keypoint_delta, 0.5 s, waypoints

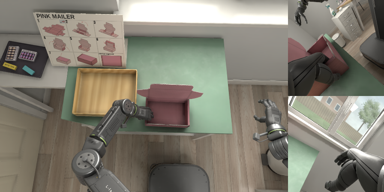R 493 854 190, -6 89 46, 25 -43 87, 55, tips 13 6 104, 17 73 105, 4 74 106, -11 74 102, -23 74 92. L -2 1027 181, 0 100 0, -100 0 8, 6, tips 11 -38 103, 14 -56 105, 3 -56 103, -10 -56 101, -21 -57 92. Base. Camera 1829, 0 96 28, 100 0 0

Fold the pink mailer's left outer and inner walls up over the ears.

R500500501501499503499503496t500500500i500499500m500500500l499500499 L500502501475501502526501498t500520501i500491500m500491501r500492501l500491500 B500500500
